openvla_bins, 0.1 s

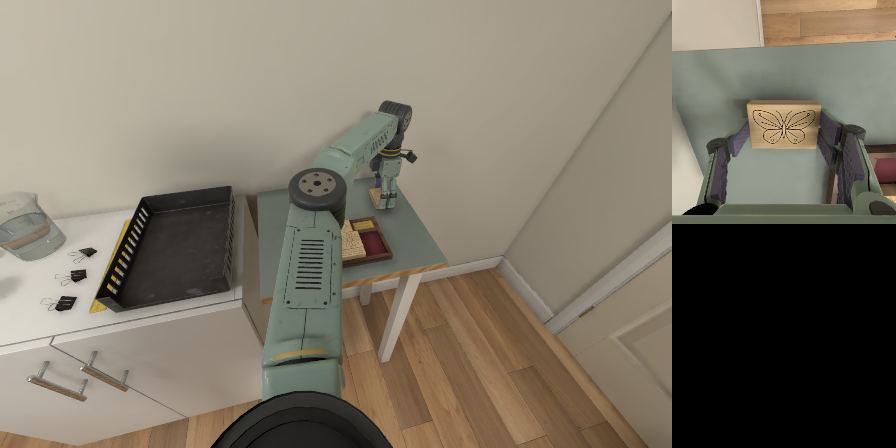R 144 -91 835, -1 71 70, 18 69 -70, 81. Camera 551, 0 -72 -70

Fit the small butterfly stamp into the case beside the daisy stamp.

127 125 120 128 128 128 151
